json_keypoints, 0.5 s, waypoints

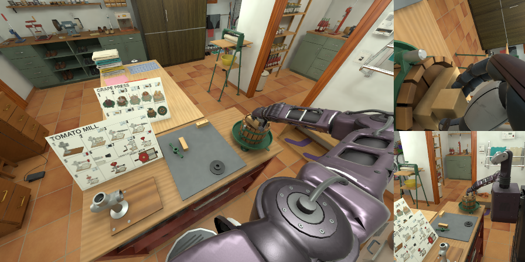R 369 -615 1041, -1 -48 -88, 100 -8 3, 36, tips 13 15 105, 20 64 105, 5 63 105, -8 33 53, -18 33 48. Base. Camera 116 -48 1532, 56 -37 -74, -55 -83 0
{"arm": {"points": [370.9, -557.4, 1146.4, 341.4, -612.4, 1040.2, 396.8, -617.0, 1041.7], "thumb": [12.8, 15.2, 104.6], "index": [20.1, 63.5, 105.3], "middle": [5.4, 63.3, 105.2], "ring": [-8.3, 33.4, 53.2], "little": [-18.2, 33.2, 48.0]}, "base": [0.0, 0.0, 0.000]}

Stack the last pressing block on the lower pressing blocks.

{"arm": {"points": [368.9, -532.9, 1165.9, 341.0, -589.4, 1059.2, 402.6, -588.9, 1060.6], "thumb": [12.8, 12.2, 104.6], "index": [20.1, 66.5, 105.3], "middle": [5.4, 66.3, 105.2], "ring": [-8.3, 33.3, 54.8], "little": [-18.2, 33.5, 48.7]}, "base": [0.1, -0.1, 0.000]}
